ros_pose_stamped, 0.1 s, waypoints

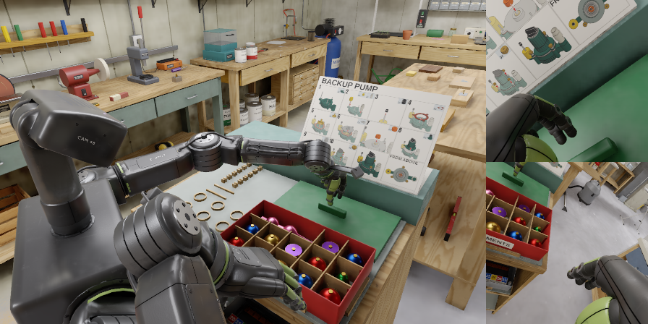R 218 -260 1124, 0 0 -100, 100 0 0, 96, tips 15 -12 123, 21 106 124, 4 106 125, -13 107 122, -28 104 102. L 697 59 946, 5 2 -100, -92 -38 -5, 30, tips 15 -24 125, 24 -70 126, 6 -69 125, -10 -40 66, -21 -39 59. Base. Camera 72 -526 1531, 41 77 -48, 87 -49 -3
right_pose: {position: {x: 0.2178, y: -0.2597, z: 1.1242}, orientation: {x: -0.707, y: -0.707, z: 0.001, w: 0.000}}
right_gripper: {position: 0.0960}
right_thumb: {thumb_x: 0.0149, thumb_y: -0.0120, thumb_z: 0.1231}
right_index: {index_x: 0.0211, index_y: 0.1057, index_z: 0.1242}
right_middle: {middle_x: 0.0039, middle_y: 0.1063, middle_z: 0.1253}
right_ring: {ring_x: -0.0125, ring_y: 0.1067, ring_z: 0.1216}
right_little: {little_x: -0.0282, little_y: 0.1044, little_z: 0.1022}
left_pose: {position: {x: 0.6970, y: 0.0592, z: 0.9459}, orientation: {x: -0.832, y: 0.554, z: -0.014, w: 0.021}}
left_gripper: {position: 0.0301}
left_thumb: {thumb_x: 0.0148, thumb_y: -0.0244, thumb_z: 0.1246}
left_index: {index_x: 0.0236, index_y: -0.0695, index_z: 0.1256}
left_middle: {middle_x: 0.0059, middle_y: -0.0694, middle_z: 0.1251}
left_ring: {ring_x: -0.0104, ring_y: -0.0401, ring_z: 0.0660}
left_little: {little_x: -0.0211, little_y: -0.0393, little_z: 0.0595}
base: {forward: 0.0000, left: 0.0000, turn_left: 0.000}

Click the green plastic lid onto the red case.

right_pose: {position: {x: 0.2176, y: -0.2597, z: 1.1243}, orientation: {x: -0.707, y: -0.707, z: 0.001, w: 0.000}}
left_pose: {position: {x: 0.6970, y: 0.0592, z: 0.9399}, orientation: {x: -0.832, y: 0.554, z: -0.013, w: 0.021}}
left_gripper: {position: 0.0303}
left_thumb: {thumb_x: 0.0149, thumb_y: -0.0239, thumb_z: 0.1245}
left_index: {index_x: 0.0236, index_y: -0.0692, index_z: 0.1251}
left_middle: {middle_x: 0.0059, middle_y: -0.0702, middle_z: 0.1247}
left_ring: {ring_x: -0.0096, ring_y: -0.0402, ring_z: 0.0662}
left_little: {little_x: -0.0215, little_y: -0.0393, little_z: 0.0586}
base: {forward: 0.0000, left: -0.0002, turn_left: 0.000}
